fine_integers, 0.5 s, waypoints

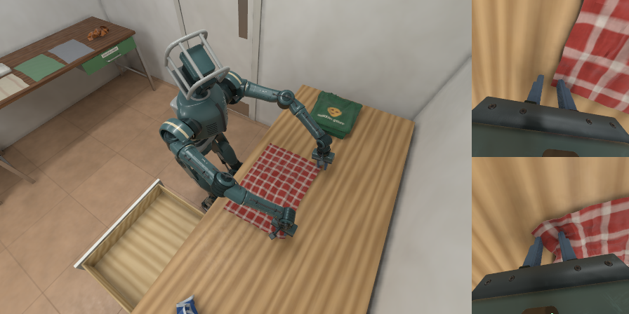R 637 -232 816, 2 0 -100, -100 1 -2, 31. L 672 228 824, 24 -1 -97, -97 1 -24, 27. Base. Camera 646 -590 1902, -34 46 -82, 84 55 -4
63729,-23199,81645,-22002,22189,-219,3112,67217,22801,82380,-20856,21018,-2636,2692,0,0,0

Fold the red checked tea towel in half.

61545,-23333,86879,-21997,22179,-228,3412,64556,23242,87300,-21148,21316,-2094,3341,-9,16,5
